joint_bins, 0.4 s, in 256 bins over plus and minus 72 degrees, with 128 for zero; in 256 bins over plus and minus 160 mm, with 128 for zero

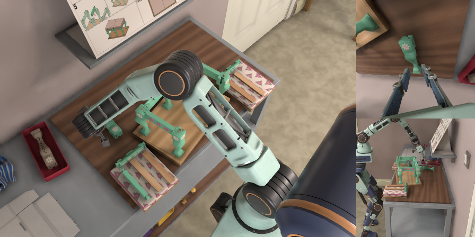R joints 9 52 28 95 96 -49 82, 660 -13 874, 41 -42 -81, 24 91 -35, 38. Torso joints 369. Base. Camera 64 385 1966, 28 -44 -85, -83 -56 2

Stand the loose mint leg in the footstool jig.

130 132 128 125 125 128 128 70 129 128 128 128
